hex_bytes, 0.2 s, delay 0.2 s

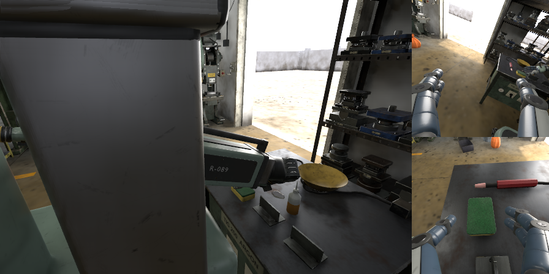R 157 467 650, -30 67 68, 92 0 40, 87, tips 0 -53 145, 12 52 147, -12 52 147. L -612 278 750, 77 27 58, 63 -26 -73, 126, tips 0 75 145, 12 -74 147, -12 -74 147. Camera 540, -1 37 93, 100 3 0

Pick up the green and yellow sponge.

7E17F88748008008005C480083C7F98007C88008007C88008008007FF800800800000800800800800800800800800800
